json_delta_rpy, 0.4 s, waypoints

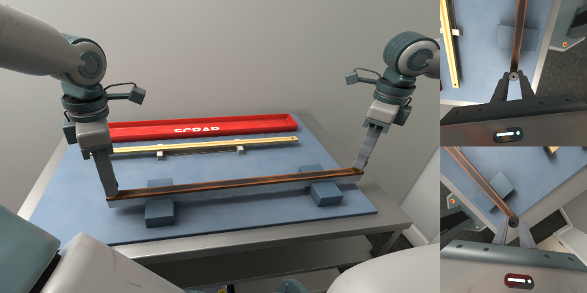R 499 -182 98, 0 0 -100, 73 -68 0, 27. L 444 408 97, 0 0 -100, -94 -35 0, 27. Base. Camera 35 223 479, 81 -9 -58, -8 -100 3

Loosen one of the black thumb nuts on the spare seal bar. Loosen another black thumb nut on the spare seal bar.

{"right": {"position": {"x": 0.2, "y": 0.0, "z": -0.8}, "rotation": {"roll": 0.0, "pitch": 0.1, "yaw": -12.5}, "grip": 0.32}, "left": {"position": {"x": -0.6, "y": -0.6, "z": -1.0}, "rotation": {"roll": -0.1, "pitch": 0.1, "yaw": -12.5}, "grip": 0.33}, "base": {"forward": 0.0, "left": 0.1, "turn_left": 0.0}}
